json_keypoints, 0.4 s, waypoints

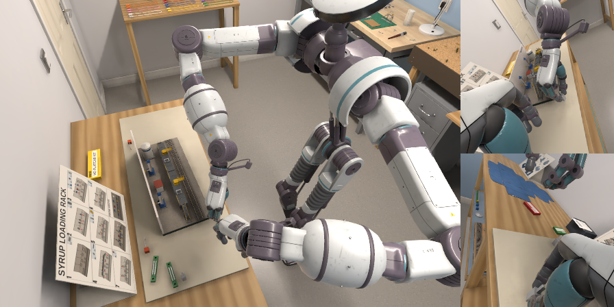R 543 201 942, 4 5 -100, 60 80 6, 0, tips 21 43 153, 24 74 155, 9 54 85. L 541 401 1081, 0 0 -100, -42 91 0, 51, tips 22 -22 153, 30 -93 155, 6 -94 155. Base. Camera 686 809 1958, -21 -64 -74, -95 31 -1
{"right": {"points": [538.1, 194.5, 1061.3, 536.5, 192.6, 940.9, 548.7, 208.8, 942.2], "thumb": [21.3, 43.4, 153.3], "index": [24.3, 74.2, 154.9], "middle": [8.9, 54.1, 84.7]}, "left": {"points": [541.0, 400.7, 1201.3, 526.3, 432.8, 1081.3, 556.1, 368.5, 1081.4], "thumb": [21.8, -22.1, 153.3], "index": [30.1, -93.3, 154.7], "middle": [6.0, -93.5, 154.6]}, "base": [0.0, 0.0, 0.000]}

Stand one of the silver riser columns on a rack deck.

{"right": {"points": [585.1, 113.4, 1096.1, 586.2, 128.9, 976.7, 603.7, 138.1, 979.7], "thumb": [21.5, 47.3, 152.4], "index": [24.8, 70.2, 153.8], "middle": [8.8, 53.8, 85.2]}, "left": {"points": [541.0, 400.1, 1201.4, 526.3, 432.3, 1081.4, 556.1, 368.0, 1081.4], "thumb": [21.9, -21.6, 153.3], "middle": [6.0, -93.9, 154.6]}, "base": [-0.1, 0.1, 0.000]}
